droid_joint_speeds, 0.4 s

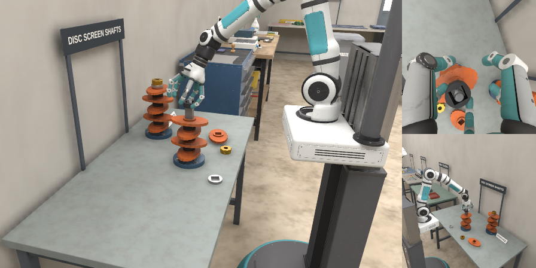R joints 20 9 120 35 37 37, 569 -92 288, 41 21 -89, 17 -97 -16, 88, tips 0 -52 146, 49 -16 147, 30 42 147, -30 44 146, -50 -17 147. Torso joints 687. Base. Camera 332 1154 703, 11 -91 -41, -99 -13 2

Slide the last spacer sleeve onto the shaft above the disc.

[0.00, 0.17, 0.07, 0.21, -0.19, -0.25, 0.53, 0.000, -0.004, 0.001, 0.005, -0.003, 0.001, 0.003, 0.004, 0.001, -0.003, 0.001, 0.002, -0.003, 0.001, -0.001, 0.000, 0.000, 0.000, 0.000]
